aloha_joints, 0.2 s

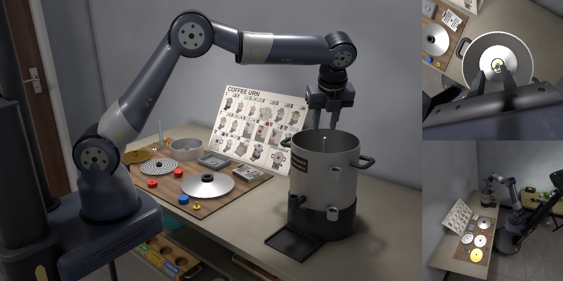R joints 43 48 47 20 85 -90, 538 -345 1094, 24 24 -94, 71 -70 0, 35. Torso joints 541. Base. Camera -342 -832 1460, 64 67 -38, 71 -70 -6
[0.752, 0.833, 0.822, 0.343, 1.481, -1.575, 0.32, 0.541, 0.000, 0.000, 0.000]

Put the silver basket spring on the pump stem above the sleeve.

[0.717, 0.718, 0.984, 0.329, 1.420, -1.557, 0.37, 0.541, 0.000, 0.000, 0.000]
